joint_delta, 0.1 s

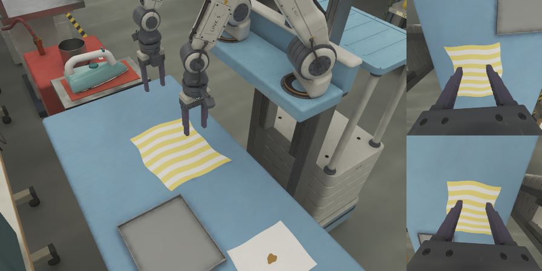R joints 1 23 133 0 24 -92, 591 -188 1049, 0 0 -100, -100 -2 0, 50. L joints -20 25 130 0 25 -69, 585 71 1048, 0 0 -100, 100 2 0, 51. Torso joints 856. Camera 970 710 1745, -39 -60 -70, -84 54 0

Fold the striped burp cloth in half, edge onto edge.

R500502500500498500500 L500503501500496500500 T486
